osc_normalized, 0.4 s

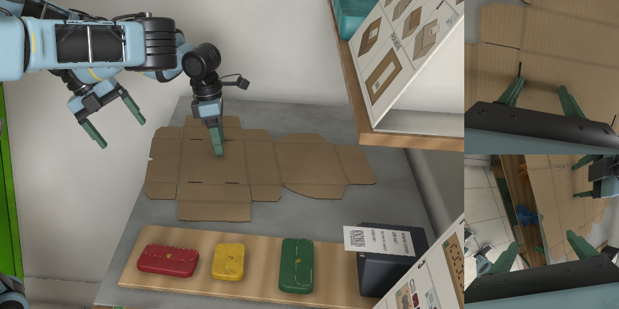R 353 73 81, 54 -20 -82, 77 -29 57, 96. L 592 87 17, 21 -9 -97, -37 -93 0, 70. Base. Camera 78 -1292 694, 33 84 -43, 94 -35 4

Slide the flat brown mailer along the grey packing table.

[0.000, 0.000, 0.000, 0.000, 0.000, 0.000, -0.75, -0.073, 0.016, -0.001, 0.012, 0.029, 0.015, -0.27, 0.000, 0.000, 0.000]
